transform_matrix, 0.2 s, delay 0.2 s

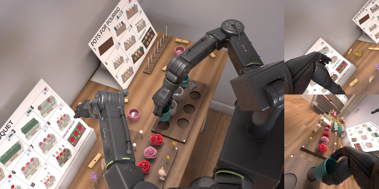R 388 -120 934, 1 -2 -100, 34 94 -2, 45, tips 13 9 105, 20 66 105, 5 67 106, -9 36 47, -19 36 42. L 541 118 1132, 0 0 -100, -99 17 0, 81, tips 13 10 103, 18 -89 104, 3 -90 105, -11 -90 102, -24 -88 86. Base. Camera 148 532 1993, 27 -53 -81, -91 -41 -4
right matrix: -0.940 0.342 0.005 0.388 0.342 0.939 -0.024 -0.120 -0.013 -0.021 -1.000 0.934; gripper: 0.045; thumb: 0.013 0.009 0.105; index: 0.020 0.066 0.105; middle: 0.005 0.067 0.106; ring: -0.009 0.036 0.047; little: -0.019 0.036 0.042
left matrix: -0.171 -0.985 -0.001 0.541 -0.985 0.171 0.003 0.118 -0.003 0.002 -1.000 1.132; gripper: 0.081; thumb: 0.013 0.010 0.103; index: 0.018 -0.089 0.104; middle: 0.003 -0.090 0.105; ring: -0.011 -0.090 0.102; little: -0.024 -0.088 0.086
base: 0.000 0.000 0.000

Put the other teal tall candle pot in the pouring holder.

right matrix: -0.940 0.342 0.006 0.385 0.341 0.940 -0.026 -0.122 -0.014 -0.022 -1.000 0.879; gripper: 0.030; thumb: 0.014 0.023 0.103; index: 0.019 0.060 0.104; middle: 0.005 0.059 0.104; ring: -0.009 0.035 0.048; little: -0.018 0.035 0.043
left matrix: -0.171 -0.985 -0.001 0.541 -0.985 0.171 0.003 0.119 -0.003 0.001 -1.000 1.132
